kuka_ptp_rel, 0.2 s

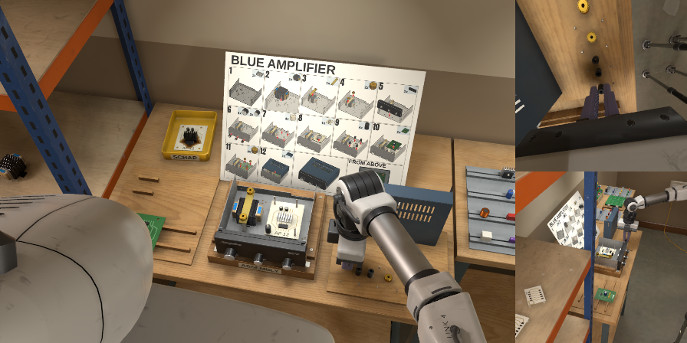R joints 90 98 -99 120 -88 78 -61, 604 -215 55, 1 0 -100, -100 -1 -1, 11. Torso joints 677. Base. Camera 75 -190 961, 61 17 -77, 21 -98 -4

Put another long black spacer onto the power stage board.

PTP_REL {A1 -0.93, A2 2.15, A3 3.48, A4 -0.12, A5 3.62, A6 2.01, A7 0.71}
GRIP(7.0)
